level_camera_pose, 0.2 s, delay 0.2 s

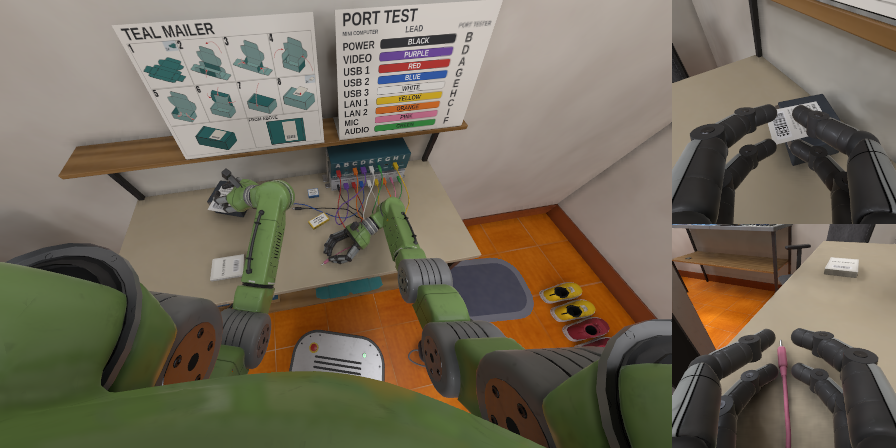R -16 708 308, -80 34 -50, -53 -1 85, 13, tips 18 -15 147, 18 15 147, -18 14 147, -18 -14 146. L -342 548 444, -78 47 41, 47 0 88, 13, tips 18 15 146, 18 -14 147, -18 -15 147, -18 14 147. Base. Camera 735, 0 85 52, 100 0 0
R496677327420534450447499585013t500500500i500500500m500500500r500500500 L414637361422547541547500588013t500500500i500500500m500500500r500500500 B500500500

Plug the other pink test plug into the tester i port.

R496677327420534450447499585001t500507500i500494500m500493500r500505500 Lt500499500i500500499
